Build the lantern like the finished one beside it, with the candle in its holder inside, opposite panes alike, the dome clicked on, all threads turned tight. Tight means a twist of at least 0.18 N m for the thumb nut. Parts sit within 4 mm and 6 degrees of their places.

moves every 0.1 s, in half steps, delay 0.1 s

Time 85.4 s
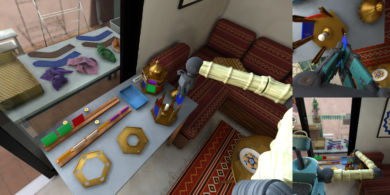C550 R579683414500600500595500530002e682608355

R499576498
R499568498
R500556500
R499540498
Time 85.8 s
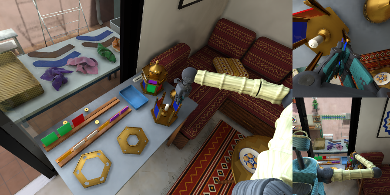C550 R579699414500600500595500530002e679609358

R499524498
R499518498
R499516498
hold
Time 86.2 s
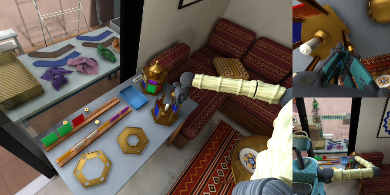C550 R579705414500600500595500530002e678609359

hold
R502498499
hold
R499500498500500500514
